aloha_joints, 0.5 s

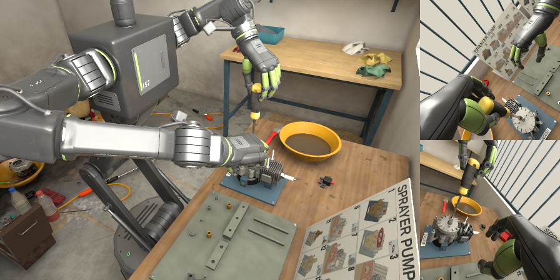R joints 117 61 -127 105 -34 30 133, 479 -172 1043, 3 35 -94, 54 78 31, 46, tips 15 16 124, 23 77 125, 6 77 125, -10 40 66, -22 39 59. L joints 120 28 -97 114 82 -69 68, 436 3 1141, 2 1 -100, -91 41 -1, 25, tips 15 -29 123, 22 -69 125, 3 -68 125, -13 -63 121, -28 -65 109. Torso joints 447. Base. Camera 627 -635 1476, -37 71 -60, 89 45 -2
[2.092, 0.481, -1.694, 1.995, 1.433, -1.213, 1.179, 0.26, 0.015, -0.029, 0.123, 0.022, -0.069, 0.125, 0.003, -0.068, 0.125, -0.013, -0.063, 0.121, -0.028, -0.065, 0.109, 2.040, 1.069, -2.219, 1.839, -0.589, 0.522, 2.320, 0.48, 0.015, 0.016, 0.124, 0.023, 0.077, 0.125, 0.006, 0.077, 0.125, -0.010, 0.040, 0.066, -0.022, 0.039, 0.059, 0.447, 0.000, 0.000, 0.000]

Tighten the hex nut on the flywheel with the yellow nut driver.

[1.773, 0.565, -1.399, 1.769, 1.847, -1.157, -0.099, 0.10, 0.019, -0.065, 0.106, 0.020, -0.045, 0.117, 0.004, -0.053, 0.119, -0.013, -0.063, 0.121, -0.028, -0.065, 0.109, 2.040, 1.070, -2.218, 1.838, -0.589, 0.524, 2.319, 0.48, 0.015, 0.016, 0.124, 0.024, 0.077, 0.126, 0.006, 0.077, 0.125, -0.010, 0.040, 0.065, -0.022, 0.039, 0.059, 0.446, 0.000, 0.000, 0.000]
